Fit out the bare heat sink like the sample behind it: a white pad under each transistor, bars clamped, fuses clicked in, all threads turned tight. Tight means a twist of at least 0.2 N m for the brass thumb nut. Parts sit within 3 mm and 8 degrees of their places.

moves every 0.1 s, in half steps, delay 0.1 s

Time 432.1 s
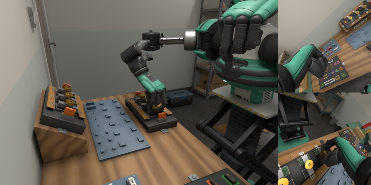C522 R515580408499600502581502442020t515530624i524565626m506565626r490540566l478539559e517528499 L545520337499600500593501537000t521456581i517452625m506457574r490460566l478462560e634511307

Rt502512495i498495497m500495496r500500498l501500498
Rt503525489i498490495m499489493r500500497
Rt503528488i498486495m499486493l501501497
R500498500500502500500t503527489i498483495m499484494r500500497
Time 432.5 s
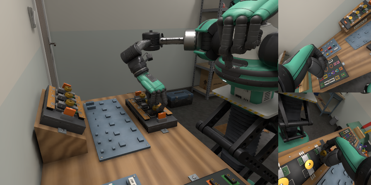C522 R515580408499600502581502442017t516533623i524565625m506565625r490540564l479539557e517528499 L545520337499600500593501537000t521456581i517452625m506457574r490460566l478462560e634511307

R502498501500528500500t502523491i498485496m500485495r500500497l501500498
R500498503500562503500t501518494i498488497m500489496r500500497l500500498e516486553
R500500503500582503500t503521492i497488496m500488495r500500497l500500498
R500500503499586502500t506524490i497487495m500485493l500500498
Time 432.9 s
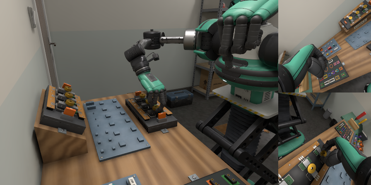C522 R516580409498600503562503421017t511533623i525563625m506566625r490540560l479540555e519527504 L545520337499600500593501537000t521456581i517452625m506457574r490460566l478462560e634511307

R499498502498560499500t509527488i497486495m499482492r500501497l500501498
R497498500498528499500t513527489i497488496l500501498
Rt515527489m499480491
R496498499t516527489i497488496m500481492r499501499l500501499
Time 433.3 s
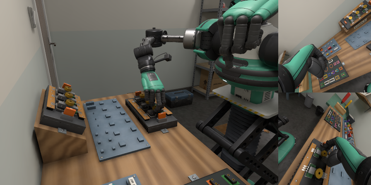C522 R516580409499600503532503405015t507534622i525562625m505566625r490541557l479541552e522525512 L545520337499600500593501537000t521456581i517452625m506457574r490460566l478462560e634511307

hold
R500498503502520501500t515527488i497485494m498484492r500501499l500501499
R502500504502542501500e509482518
R503498503500538500500t516527488m499485493r500501499
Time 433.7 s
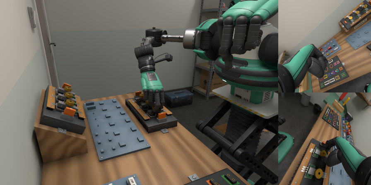C522 R515580408499600503523503403015t509534623i525564625m506564625r490542556l478542551e522525513 L545520337499600500593501537000t521456581i517452625m506457574r490460566l478462560e634511307

hold
hold
hold
R502498501502520501500
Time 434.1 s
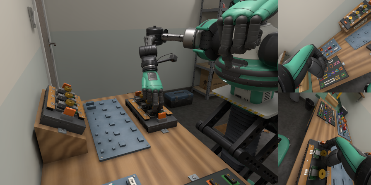C522 R516580409499600503511503401016t512533623i526563625m505565625r490542556l478542551e523523515 L545520337499600500593501537000t521456581i517452625m506457574r490460566l478462560e634511307

R502498501500538503500
R502498501499530502500
Rt515528487i495484494m500484493r500501500
hold
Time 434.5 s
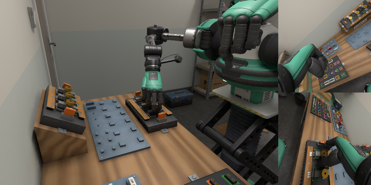C522 R516580409499600502494502400015t511534623i526563625m506565625r490542556l478542551e524522516 L545520337499600500593501537000t521456581i517452625m506457574r490460566l478462560e634511307

hold
R502500501502518501500
R502500501502532501500t517528487
R504500501500526500500
hold
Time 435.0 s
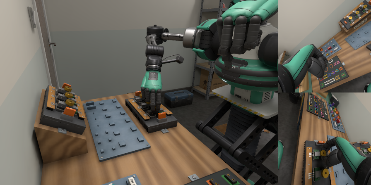C522 R515580409498600503484503401016t511533623i525565625m506563624r490543556l478542551e524522516 L545520337499600500593501537000t521456581i517452625m506457574r490460566l478462560e634511307

hold
hold
Rt507522491i497487495m499489495
Rt498507498i499496499m500496499
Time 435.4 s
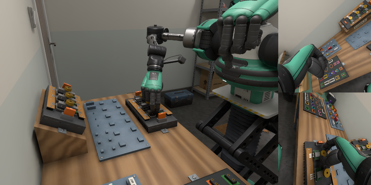C522 R516580408499600502479502402015t522534623i524564625m506564624r490543556l478542551e524522516 L545520337499600500593501537000t521456581i517452625m506457574r490460566l478462560e634511307

Rt492495502i501502500m501501500
Rt492491502i501503500m501502500
Rt491492502i501503501m501502500
Rt494495500i500503500m500501499
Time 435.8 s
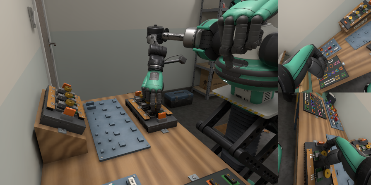C522 R516580408499600503479502402018t524533623i524565625m506566625r490543556l478542551e524522516 L545520337499600500593501537000t521456581i517452625m506457574r490460566l478462560e634511307

Rt496493500i500506500m500504500r500499501l500499501
Rt497492500i499508500m500507500r500500503
R502498501t497494501i499505501r500499504l501498505
Ri499500501m500502501r500497505l500499504
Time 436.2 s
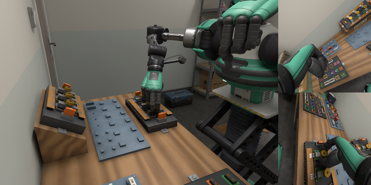C522 R516580409499600503479502402031t518525623i524572625m506571625r490542557l478541551e524522516 L545520337499600500593501537000t521456581i517452625m506457574r490460566l478462560e634511307

Ri500498500r500498506l501499506
Rm500498500
Rm500499500r500501503l501499503
Rr500500502
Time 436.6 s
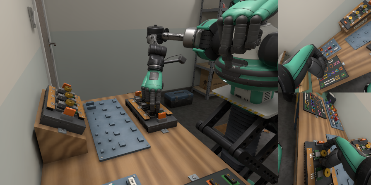C522 R516580409499600503479502402035t516522624i524572625m506573625r490540564l479539558e524522516 L545520337499600500593501537000t521456581i517452625m506457574r490460566l478462560e634511307

Rl500500501
R500500500500496500500
R500500497497478500500t500505499i500497499m500497499
R497498495496456499500t499500500i500499500m500499500
R495498496496436499500t499500500
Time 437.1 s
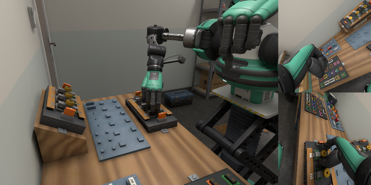C522 R516580409499600502485502401034t516523624i524571625m506572625r490540566l479539559e524522516 L545520337499600500593501537000t521456581i517452625m506457574r490460566l478462560e634511307

R498500499498420499500e486512473
R500500500500408500500
R501498498500400500500
R500500500500408500500
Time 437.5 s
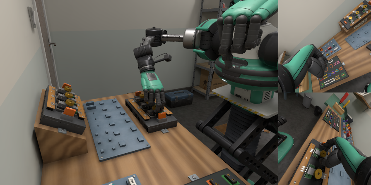C522 R515580408499600501539501408033t515523624i524571625m506571625r490540566l479539559e521525511 L545520338499600500593501537000t521456581i517452625m506457574r490460566l478462560e634511307

R499500502502426501500m500499500e481504442
R497500503503454503500t500505500i500494500m500494500
Rt500511500i500488500m500488500
Rt500511500i500488500m500488500
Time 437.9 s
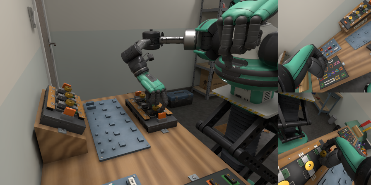C522 R515580408499600502580502440031t515524624i524570625m506569625r490540566l479539559e517527500 L545520337499600500593501537000t521456581i517452625m506457574r490460566l478462560e634511307

R499500502t501500500i499500499m500499499
Rt501507497i498497498m500496497r500500499l500500499
Rt502521492i498491496m499491494r500500497l500500497
Rt503529487i498484494m499485492l501500497
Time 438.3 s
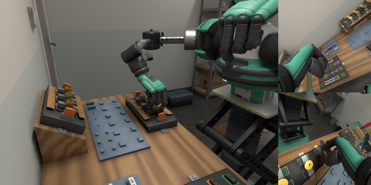C522 R516580408499600502581502442021t515530624i524565625m506565626r490540566l479539559e517527499 L545520337499600500593501537000t521456581i517452625m506457574r490460566l478462560e634511307

Rt503527489r500500497
R499498502500520500500t503527488i497482494m500483493r500500497l501501498
R500498503502550501500l500500498
R500498503500572503500r500500497l500500498
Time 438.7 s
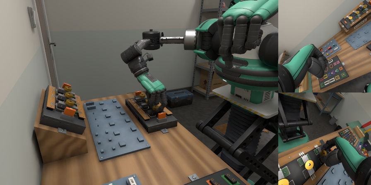C522 R515580408499600502578502438017t515533623i524564625m506564625r490540562l479540556e517527500 L545520337499600500593501537000t521456581i517452625m506457574r490460566l478462560e634511307

R500498503499582502500i497484494r500500497l500500498e522480561
R499500502499584502500
R497500500499582502500t512528488i497486495m498481491r500501498l500501498
R494498500499562502500t516527489i497488496m498479491
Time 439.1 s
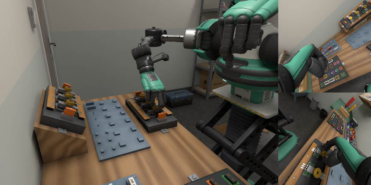C522 R516580409499600503535503406015t506533622i524561624m507567626r491540559l479540553e521524511 L546520337499600500593501537000t521456581i517452625m506457574r490460566l478462560e634511307

R496498502500532500500t518527489i497487495r499501498
Rt519527489i497485494m500483492l500501499
hold
Rt517526489m499485493r500501499
